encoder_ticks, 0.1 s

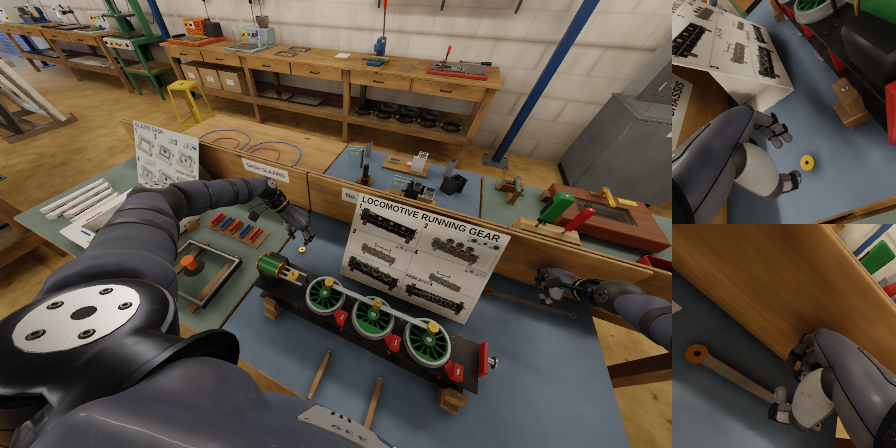R joints 73 43 -111 54 94 -20 7, 673 -382 69, 1 0 -100, 99 14 1, 13, tips 17 27 107, 17 67 108, 6 43 74, -10 40 66, -22 39 59. L joints 64 56 -93 60 132 -62 -101, 516 382 76, 0 0 -100, -9 100 0, 38, tips 15 -20 124, 24 -73 126, 6 -74 125, -10 -40 66, -21 -39 59. Torso joints 850. Base. Camera 121 35 720, 60 30 -74, 45 -89 0
2880,2542,790,2666,3118,1825,2124,13,17,27,107,17,67,108,6,43,74,-10,40,66,-22,39,59,2772,2687,992,2731,3545,1347,897,38,15,-20,124,24,-73,126,6,-74,125,-10,-40,66,-21,-39,59,850,0,0,2048

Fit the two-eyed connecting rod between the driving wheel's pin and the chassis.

2871,2537,793,2656,3119,1831,2124,13,17,27,107,17,67,108,6,43,73,-10,40,66,-21,39,59,2772,2687,992,2732,3545,1347,897,38,15,-20,124,24,-73,126,6,-73,125,-10,-40,66,-21,-39,60,850,0,0,2048
